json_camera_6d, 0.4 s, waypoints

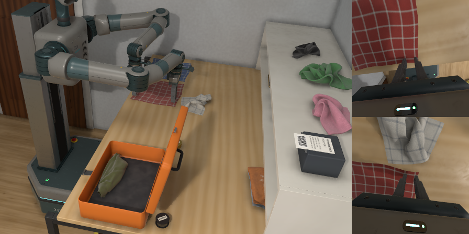R -13 -104 1956, -7 82 57, -18 55 -81, 26. L -235 -145 1988, -6 82 57, -18 55 -81, 27. Base. Camera 1068, 6 -82 -57
{"right": {"position": [-0.013, -0.104, 1.956], "rotation": [0.981, 0.159, -0.111, -0.182, 0.552, -0.814], "gripper": 0.026}, "left": {"position": [-0.235, -0.145, 1.988], "rotation": [0.981, 0.156, -0.114, -0.182, 0.553, -0.813], "gripper": 0.027}, "base": [0.000, 0.000, 0.000]}

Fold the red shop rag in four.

{"right": {"position": [-0.011, -0.087, 1.967], "rotation": [0.982, 0.152, -0.116, -0.182, 0.556, -0.811], "gripper": 0.046}, "left": {"position": [-0.240, -0.129, 2.001], "rotation": [0.981, 0.156, -0.115, -0.183, 0.553, -0.813], "gripper": 0.046}, "base": [0.000, 0.000, 0.000]}
